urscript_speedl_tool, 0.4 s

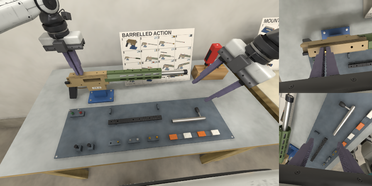R 229 322 279, -36 92 12, 41 28 -87, 66. L -272 349 408, 0 100 0, 99 0 11, 5. Base. Head -6 51. Camera 1345, 0 78 63, 100 0 0

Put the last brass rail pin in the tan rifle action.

speedl(in_tool([0.000, 0.000, 0.000, 0.00, 0.00, 0.00]), a=5) # right
rq_move(123) # right
speedl(in_tool([-0.002, 0.002, -0.012, 0.00, 0.01, -0.01]), a=5) # left
rq_move(215) # left
set_base([0.000, 0.000, 0.000])
set_head([0.00, 0.00])
